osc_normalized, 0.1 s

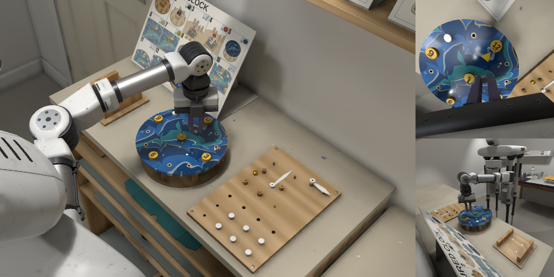R 794 130 93, -1 -1 -100, 64 -77 0, 13. Base. Camera 23 -420 1020, 58 39 -72, 57 -82 2

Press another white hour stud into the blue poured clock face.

[0.108, 0.095, -0.009, 0.003, 0.006, -0.001, 0.89, 0.000, 0.000, 0.000]
